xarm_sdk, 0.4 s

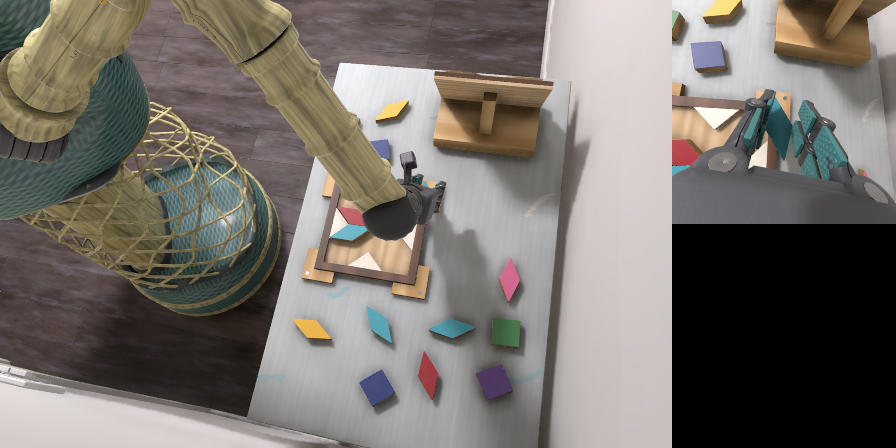R 722 -466 85, 37 45 -81, 78 -63 1, 33. Camera 600 -919 1077, -6 41 -91, 96 -24 -17
arm.set_servo_cartesian([721.9, -466.2, 85.5, 179.0, -35.6, 51.8])
arm.set_gripper_position(254)

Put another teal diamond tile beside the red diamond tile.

arm.set_servo_cartesian([635.0, -434.0, 80.5, 179.7, -35.8, 61.4])
arm.set_gripper_position(181)
